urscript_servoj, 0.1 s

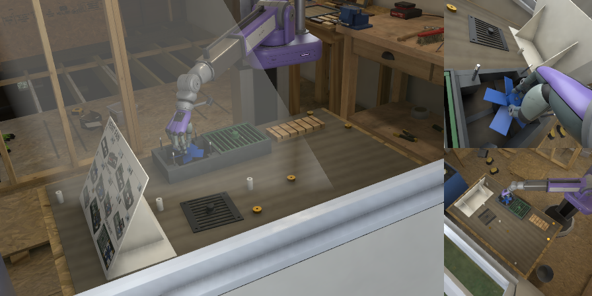R joints 48 82 189 8 -46 -11, 593 -546 78, 1 2 -100, 77 -64 -1, 21, tips 14 24 122, 24 61 123, 6 60 123, -8 28 64, -17 31 56. Torso joints 691. Base. Camera 2057 -758 870, -85 20 -48, 27 96 -7
servoj([0.8315, 1.4337, 0.189, 0.1317, -0.8050, -0.1890])
rq_move(196)
set_thumb([0.014, 0.024, 0.122])
set_index([0.024, 0.061, 0.123])
set_middle([0.006, 0.060, 0.123])
set_ring([-0.008, 0.028, 0.064])
set_little([-0.017, 0.031, 0.056])
set_torso([0.691])
set_base([0.000, 0.000, 0.0000])

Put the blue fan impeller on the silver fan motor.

servoj([0.8314, 1.4357, 0.189, 0.1311, -0.8075, -0.1883])
rq_move(199)
set_thumb([0.014, 0.023, 0.122])
set_index([0.024, 0.062, 0.123])
set_middle([0.006, 0.061, 0.123])
set_ring([-0.008, 0.027, 0.064])
set_little([-0.016, 0.031, 0.057])
